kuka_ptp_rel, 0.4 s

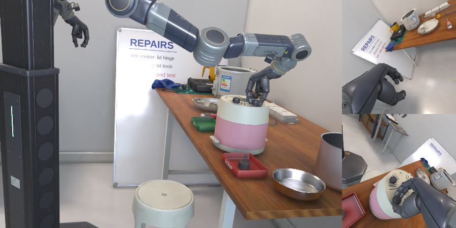R joints 70 71 -52 31 83 -105 -109, 407 -574 209, 0 0 -100, 37 93 0, 21, tips 15 30 124, 24 65 125, 6 66 125, -10 40 65, -21 39 59. L joints 60 33 -30 127 40 -115 -3, 386 310 314, 0 0 -100, -100 9 0, 23, tips 15 -28 124, 24 -66 126, 7 -66 125, -10 -40 66, -22 -39 60. Torso joints 638. Base. Camera -731 -883 460, 83 48 -28, 52 -85 9

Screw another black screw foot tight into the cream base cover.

R: PTP_REL {A1 6.80, A2 -6.06, A3 2.58, A4 13.80, A5 -1.91, A6 6.85, A7 18.50}
R: GRIP(3.8)
R: SET_thumb({thumb_x 0.1, thumb_y 5.3, thumb_z -2.2})
R: SET_index({index_x -0.3, index_y -3.1, index_z -0.8})
R: SET_middle({middle_x -0.8, middle_y -2.5, middle_z -1.2})
R: SET_ring({ring_x 0.1, ring_y -0.1, ring_z -3.8})
R: SET_little({little_x 1.0, little_y -0.5, little_z -2.8})
L: GRIP(23.5)
